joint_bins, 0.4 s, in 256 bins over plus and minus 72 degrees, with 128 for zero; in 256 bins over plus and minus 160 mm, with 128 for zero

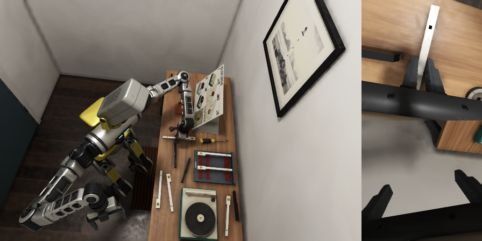R joints 113 78 -73 126 -86 110 -101, 357 -343 315, 40 -15 -91, 53 85 9, 110. L joints 80 81 -101 127 -89 77 -100, 271 290 23, -21 -15 -97, -58 81 0, 13. Torso joints 388. Base. Camera 581 -343 1404, -23 47 -85, 80 59 11

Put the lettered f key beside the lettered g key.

128 128 128 128 128 128 128 255 130 129 130 129 130 131 128 0 128 128 128 128
